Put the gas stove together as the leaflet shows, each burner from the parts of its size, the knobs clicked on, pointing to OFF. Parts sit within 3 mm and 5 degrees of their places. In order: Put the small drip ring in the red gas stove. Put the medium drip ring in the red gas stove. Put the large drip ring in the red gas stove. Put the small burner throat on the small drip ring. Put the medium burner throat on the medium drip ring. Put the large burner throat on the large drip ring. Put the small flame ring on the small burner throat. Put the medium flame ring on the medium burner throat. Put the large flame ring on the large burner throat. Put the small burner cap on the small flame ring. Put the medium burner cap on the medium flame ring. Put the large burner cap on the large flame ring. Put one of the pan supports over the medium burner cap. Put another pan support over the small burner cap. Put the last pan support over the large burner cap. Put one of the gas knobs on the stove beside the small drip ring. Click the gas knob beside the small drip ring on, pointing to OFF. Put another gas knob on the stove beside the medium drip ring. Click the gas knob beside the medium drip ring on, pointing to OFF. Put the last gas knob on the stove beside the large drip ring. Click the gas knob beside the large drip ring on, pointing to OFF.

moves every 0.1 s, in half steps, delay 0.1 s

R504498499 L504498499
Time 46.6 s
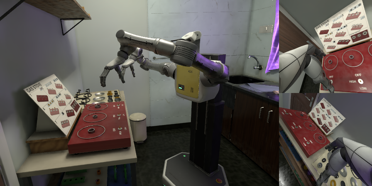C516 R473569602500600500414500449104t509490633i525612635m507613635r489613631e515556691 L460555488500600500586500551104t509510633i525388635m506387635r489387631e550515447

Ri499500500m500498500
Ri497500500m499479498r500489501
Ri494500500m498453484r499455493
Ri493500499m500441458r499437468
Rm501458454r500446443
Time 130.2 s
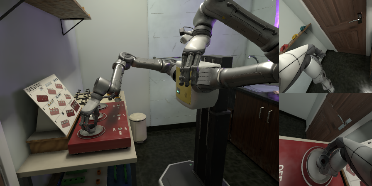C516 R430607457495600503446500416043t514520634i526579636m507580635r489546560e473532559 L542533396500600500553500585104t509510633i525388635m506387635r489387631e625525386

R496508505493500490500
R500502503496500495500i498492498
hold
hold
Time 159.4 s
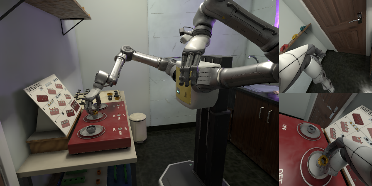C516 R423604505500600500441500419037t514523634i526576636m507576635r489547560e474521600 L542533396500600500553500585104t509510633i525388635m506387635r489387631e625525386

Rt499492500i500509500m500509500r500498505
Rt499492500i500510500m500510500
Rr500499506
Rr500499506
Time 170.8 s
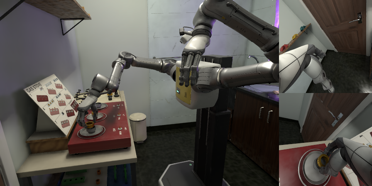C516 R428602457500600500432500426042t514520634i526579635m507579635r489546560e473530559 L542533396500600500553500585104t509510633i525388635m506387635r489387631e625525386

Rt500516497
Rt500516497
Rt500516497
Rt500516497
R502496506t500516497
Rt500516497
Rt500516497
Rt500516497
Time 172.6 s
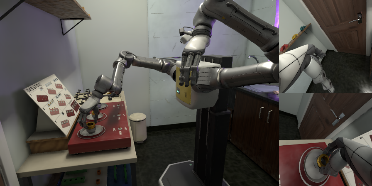C516 R430603457491599508432500427042t514520634i526579635m507579636r489546560e475528556 L542533396500600500553500585104t509510633i525388635m506387635r489387631e625525386

R504502502495500494500t500515497
R499504506490500490500t500515497
R496504508488500487500t500516497
R494502509489500488500t500516497
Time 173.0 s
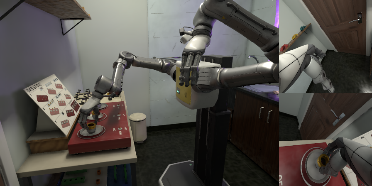C516 R430604457496600504432500427042t514520634i526579635m507579636r489546560e473531558 L542533396500600500553500585104t509510633i525388635m506387635r489387631e625525386

Rt500516497
Rt500515497
Rt500515497
R502498503t500516497
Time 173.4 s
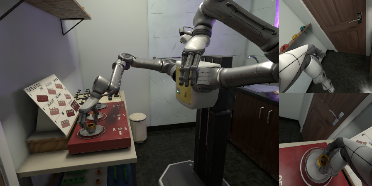C516 R429605458500600500432500426042t514520634i526579635m507579636r489546560e473531560 L542533396500600500553500585104t509510633i525388635m506387635r489387631e625525386

Rt500508499i499496500m500497500
Rt500500501i500499500m500499500
Rt500499500i500501500m500501500
R502496503
Rt500500499i500501500m500501500
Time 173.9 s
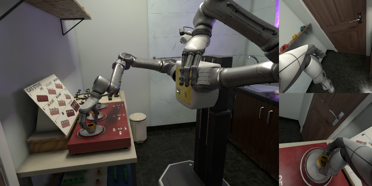C516 R429604458500600501432500427046t513518634i526581636m507581636r489546560e473531560 L542533396500600500553500585104t509510633i525388635m506387635r489387631e625525386

Rt500499500i500501500m500501500
Rt499495500i500505500m500505500r500500501
Rt499493500i500508500m500509500r500498505
Rt499492500i500510500m500510500r500499506
Rr500499506
Rr500499506
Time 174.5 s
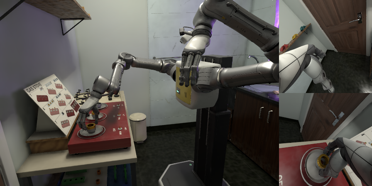C516 R429604458500600501432500427065t512510634i526591636m507591636r489545566e473531560 L542533396500600500553500585104t509510633i525388635m506387635r489387631e625525386

hold
R501486502r500499503
R502464503e506478495
R501446522r500500501e506464515
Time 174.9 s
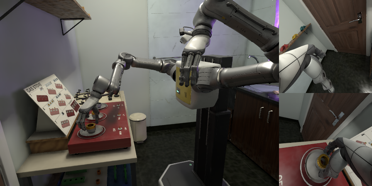C516 R429603458500600500432500426067t512509634i526592636m507592636r489544571e473529560 L542533396500600500553500585104t509510633i525388635m506387635r489387631e625525386

R500442554500502500500e501458549
R497454587500506500500e497462577
R493470609500510500500e497468594
R493488622499512498500e497480601
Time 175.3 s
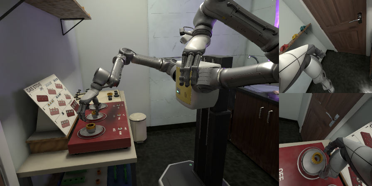C516 R429593470499600500430500428067t512509634i526592636m507592636r489544571e473521574 L543533396499600500553500585104t509510633i525388635m506387635r489387631e625525386

R494496624500516497500e502486600
R496502622502518499500e507490597
R495506621502520499500e510496594
R493508622502520499500e514498594
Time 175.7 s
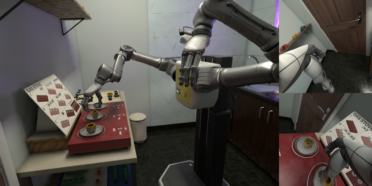C516 R427592494499600500423499437067t512509634i526592636m507592636r489544571e474518596 L542533396500600500553500585104t509510633i525388635m506387635r489387631e625525386

R494510624502520499500e519500593
R494510624502520499500e523502592
R495508621500520500500e527504587
R495508621500518500500e531504586
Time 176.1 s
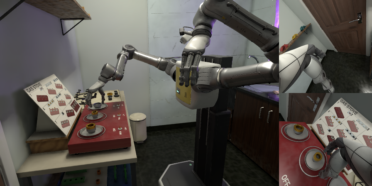C516 R426594518500600500414500448067t512509634i526592636m507592636r489544571e479519615 L542533396500600500553500585104t509510633i525388635m506387635r489387631e625525386

R495510621502518499500e535504581
R495508621502520499500e538506579
R495510621502520499500e540508575
R495508621500520500500e543508572
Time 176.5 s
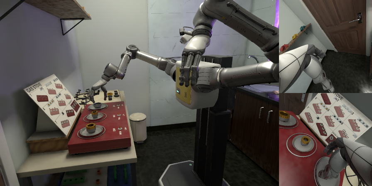C516 R424596543499600500408499461067t512509634i526592636m507592636r489544571e487520633 L542533396500600500553500585104t509510633i525388635m506387635r489387631e625525386

R495508621500520500500e547510570
R495508621502520499500e549510566
R495510621502518499500e548510559
R493508619500518500500e550506555
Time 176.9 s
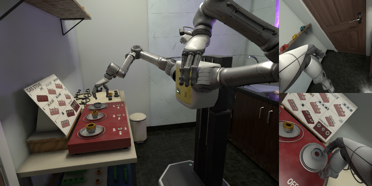C516 R423598567500600500403500474067t512509634i526592636m507592636r489544571e498522647 L542533396500600500553500585104t509510633i525388635m506387635r489387631e625525386

R493508619500520500500
R495508618500520500500
R495508618502520499500
R493508619502520499500
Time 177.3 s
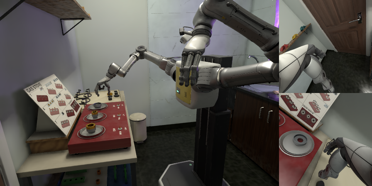C516 R421600592500600500401500487067t512509634i526592636m507592636r489544571e508524657 L542533396500600500553500585104t509510633i525388635m506387635r489387631e625525386

R493508619500520500500
R495508618501520502500e543504528
R496508620501520502500e539502523
R495508618500520500500
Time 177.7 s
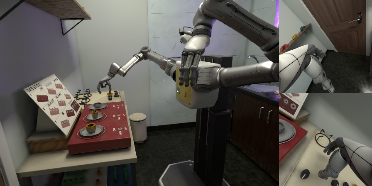C516 R420602616500600500400500501067t512509634i526592636m507592636r489544571e518525664 L542533396500600500553500585104t509510633i525388635m506387635r489387631e625525386

R495508618500520500500
R493508619503520500500
R493508619503520500500
R495508618500518500500
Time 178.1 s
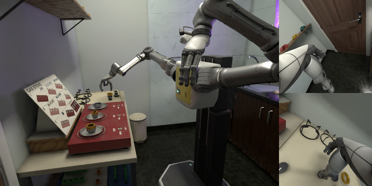C516 R418604640500600500401500515067t512509634i526592636m507592636r489544571e524527667 L542533396500600500553500585104t509510633i525388635m506387635r489387631e625525386

R495510618500520500500
R495514618501520502500e501502502
R495518615503518500500
R495522611501516502500
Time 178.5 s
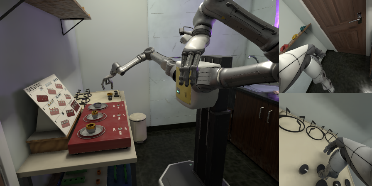C516 R417607665500600499404500529067t512509634i526592636m507592636r489544571e525528668 L542533396500600500553500585104t509510633i525388635m506387635r489387631e625525386

R494528604501512502500
R495532588501508502500
R498536568503504500500
R499538546
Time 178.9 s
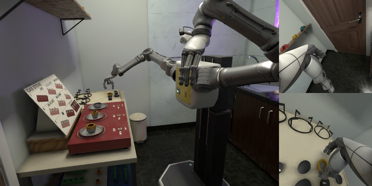C516 R415613685500600499407500536067t512509634i526592636m507592636r489544571e521531667 L542533396500600500553500585104t509510633i525388635m506387635r489387631e625525386

R500534527503502500500
R500524510
R501512502
R503506498
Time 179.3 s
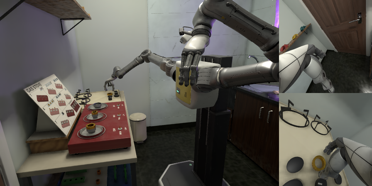C516 R415620690500600500407500537067t512509634i526592636m507592636r489544571e518533667 L542533396500600500553500585104t509510633i525388635m506387635r489387631e625525386

R503500498
hold
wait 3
R502498496
hold
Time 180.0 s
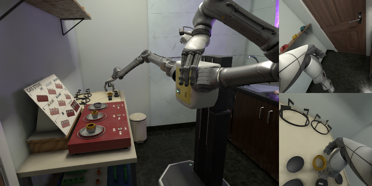C516 R415621690500600501407500537067t512509634i526592636m507592636r489544571e519533667 L542533396500600500553500585104t509510633i525388635m506387635r489387631e625525386

hold
hold
R500514497
R498530497e478510491
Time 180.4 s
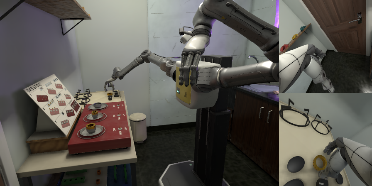C516 R415622689500600501407500537067t512509634i526592636m507592636r489544571e518534667 L542533396500600500553500585104t509510633i525388635m506387635r489387631e625525386

R498536497e477510489
R499530498
R503516500
hold
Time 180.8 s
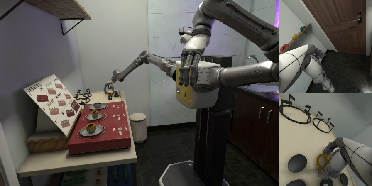C516 R414628689500600500407500537067t512509634i526592636m507592636r489544571e515535665 L542533396500600500553500585104t509510633i525388635m506387635r489387631e625525386

R503496498498500501500
hold
R502498499
hold
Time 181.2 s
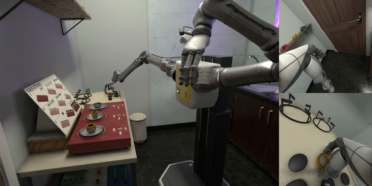C516 R414628689500600500407500537067t512509634i526592636m507592636r489544571e515535665 L542533396500600500553500585104t509510633i525388635m506387635r489387631e625525386

Rt500501500i500499500m500498500
Rt501504500i500495500m500495500
hold
Rt501504500i500495500m500494499
Rt501504500i500495500m500494499
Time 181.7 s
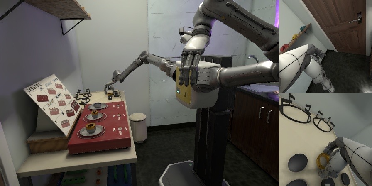C516 R414628689500600500407500537059t512512634i526587636m507588636r489544571e515536665 L542533396500600500553500585104t509510633i525388635m506387635r489387631e625525386

Rt501504500i500495500m500494500
Rt500499500i500495500m499500500
Rt500502500i500499500m500499500
Rt501509500i499497500m500497499r500500499
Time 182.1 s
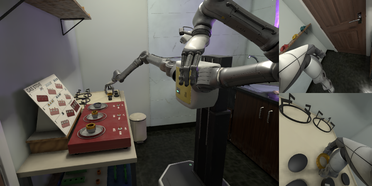C516 R414628689500600500407500537055t512512634i526583636m507585636r489544571e515536665 L542533396500600500553500585104t509510633i525388635m506387635r489387631e625525386

Rt501515498i499495499m500493498r500500497
R502494499t501516498i499494499
R501476494t501516498i499492499m500491498r500500497
R503456483t501515498i499491499r500500497
R504450452500498500500t501515498r500500497
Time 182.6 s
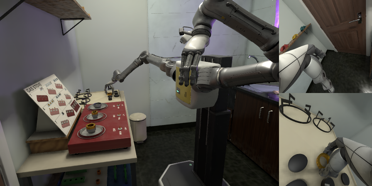C516 R414626688500600500407500537053t513515634i526583636m507585635r489544568e517534666 L542533397500600500553500585104t509510633i525388635m506387635r489387631e625525386

R505456419500494500500t501515498r500500497
R503462396500488500500t501516498r500501497
R501466387500484500500t501516498r500501497
R501470383500482500500t501516498i500492499r500501497
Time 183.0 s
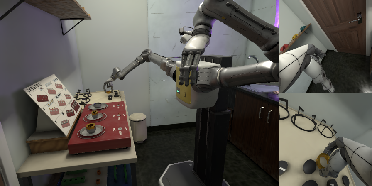C516 R415618672500600500405500531053t513514634i526583636m507584635r489544564e521531667 L542533396500600500553500585104t509510633i525388635m506387635r489387631e625525386

R503472383499482498500t501516498e494484492
R503472383499480498500t501516498r500501498
R503472383499480498500t501516498
R503474383500480500500t501516498r500502499
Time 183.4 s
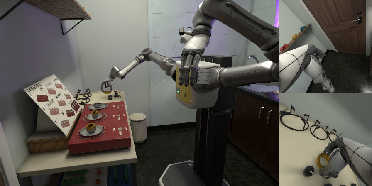C516 R415612648500600501402500518053t513514634i526583636m507584635r489545561e519528666 L542533396500600500553500585104t509510633i525388635m506387635r489387631e625525386

R502474384498482501500t501516499
R502474384497482500500t501516499
R503474383499482498500t501516498e463488473
R503474383500480500500t501516498e460484470
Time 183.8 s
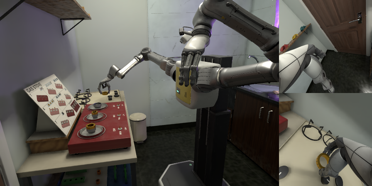C516 R415608624500600500400500506053t513514634i526583636m507584635r489547560e514527662 L542533396500600500553500585104t509510633i525388635m506387635r489387631e625525386

R502472384500480500500t501516498e458486466
R502474384500480500500t501516498e456488463
R503476386499482498500t501516498e452490458
R503474383497482500500t501516498e452488456
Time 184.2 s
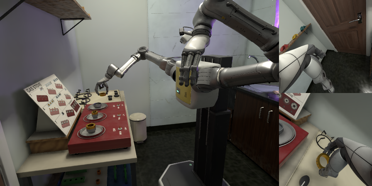C516 R415602598500600501400500490053t513514634i526583636m507584635r489547560e505524655 L542533396500600500553500585104t509510633i525388635m506387635r489387631e625525386

R503474383498482501500t501516498e452488451
R503476383498480501500t501516498e451488447
R503480386500482500500t501516498e450488442
R502484392500484500500t501516498e452490441
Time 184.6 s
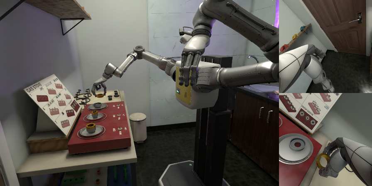C516 R415598574500600500403500477053t513514634i526583636m507584635r489547560e496521645 L542533396500600500553500585104t509510633i525388635m506387635r489387631e625525386

R503490399500486500500t501516498e455494442
R503496416498490501500t501516498e460502450
R502502432498494501500t501516498e467502455
R501510454
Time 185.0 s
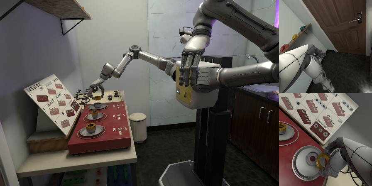C516 R415597557500600501404500471053t513514634i526583636m507584635r489547560e488521634 L542533396500600500553500585104t509510633i525388635m506387635r489387631e625525386

R501516472
R503514488
R503508498
hold
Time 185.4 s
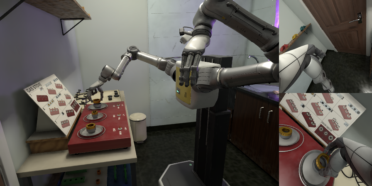C516 R415601551500600500405500470053t513514634i526583636m507584635r489547560e485522631 L542533396500600500553500585104t509510633i525388635m506387635r489387631e625525386

hold
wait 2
R502498503
R502500506
hold
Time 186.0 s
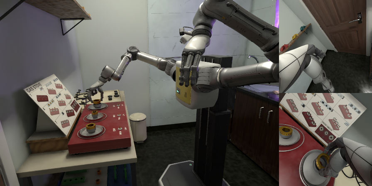C516 R415601551500600500405500470053t513514634i526583636m507584635r489547560e486523632 L542533396500600500553500585104t509510633i525388635m506387635r489387631e625525386

hold
R501496502
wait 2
R506500501507500502500
R507502500512500503500
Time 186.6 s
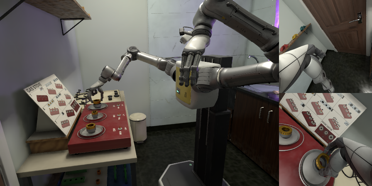C516 R415601552500600500405500470053t513514634i526583636m507584635r489547560e485523631 L542533396500600500553500585104t509510633i525388635m506387635r489387631e625525386

R506504498514500505500
R503504498511500504500
R503504498507500502500
R504502495
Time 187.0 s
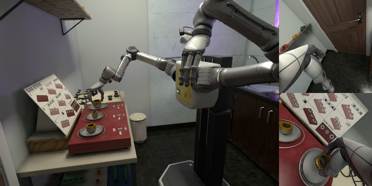C516 R416602551497600509405500470053t513514634i526583636m507584635r489547560e484522629 L542533396500600500553500585104t509510633i525388635m506387635r489387631e625525386

R503502498496500498500
R502504503490500497500
R500504510488500497500
R500504510486500495500
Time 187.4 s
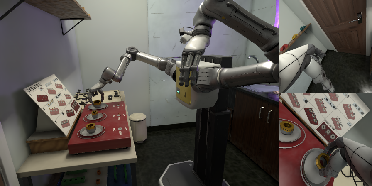C516 R416604551498600505405500470053t513514634i526583636m507584635r489547560e484524630 L542533396500600500553500585104t509510633i525388635m506387635r489387631e625525386

R500502507490500497500
hold
hold
hold
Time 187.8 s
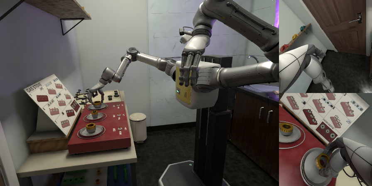C516 R416604551500600500405500470053t513514634i526583636m507584635r489547560e485525632 L542533396500600500553500585104t509510633i525388635m506387635r489387631e625525386

hold
Rt502512499i499494499m499494499
Rt501504500i500498500m500498500
R501496502t500499500i500501500m500501500
R501494502
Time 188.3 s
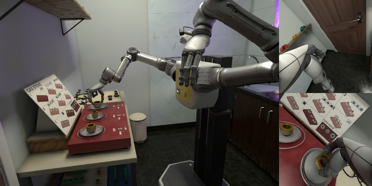C516 R416604551500600500405500470055t512513634i527584636m507585636r489547560e485525632 L542533396500600500553500585104t509510633i525388635m506387635r489387631e625525386

Rt500499500i500501500m500501500
Ri500501500m500501500
Rt500497500i500503500m500503500
R501498502t499495500i500508500m500506500r500498503
Rt499492500i499511500m500509500r500497507
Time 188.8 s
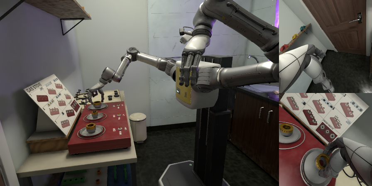C516 R416604551500600500405500470059t512511634i527586636m507588636r489547560e485525632 L542533396500600500553500585104t509510633i525388635m506387635r489387631e625525386

Ri499509500m500508500r500497507
Rt500497500r500499507
R502492503t500502500i500498500m500496500r500499505
R504472505t501506500i500493500m500491500
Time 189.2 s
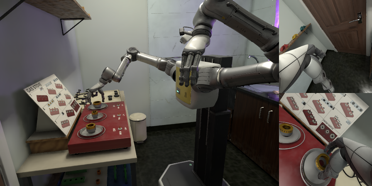C516 R416604551500600500405500470075t511505634i526596636m507596636r489544569e485524632 L542533396500600500553500585104t509510633i525388635m506387635r489387631e625525386

R504456519t501509500i500490500m500488500
R506460555500502500500t502509500i500490500m500490500e532476533
R508474588500504500500t501509500i500496500m500495500e545484554
R509490610499508498500t501508500i500496500m500497500e552496564
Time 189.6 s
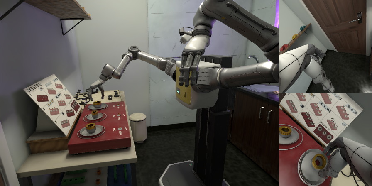C516 R416597558500600501404500471054t513514634i526585636m507583636r489543571e491520639 L542533396500600500553500585104t509510633i525388635m506387635r489387631e625525386

R509500617499510498500t500503500i500497500e555504564
R509508620500512500500t500500499i500498500e556508563
R511510619500514500500t500508499i499494499m500495499r500501499e555510559
R511512619500514500500t500502500i500499500m500500499r500501500e555508551
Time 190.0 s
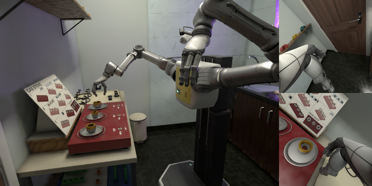C516 R418597585500600500402500479045t514520634i526581636m507581635r489543571e503522652 L542533396500600500553500585104t509510633i525388635m506387635r489387631e625525386

R511516619502514499500m500501500e554510547
R509514617500512500500r500500501
R509516617500514500500
R509516617500514500500
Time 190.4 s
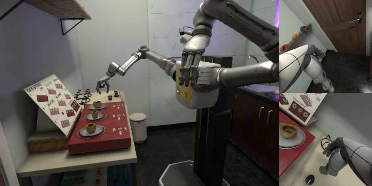C516 R420600606500600499401500487044t514521634i526581636m507581635r489544571e515524662 L542533396500600500553500585104t509510633i525388635m506387635r489387631e625525386

R511516616503514500500
R511516616503512500500
R511516616500512500500
R509516617500514500500
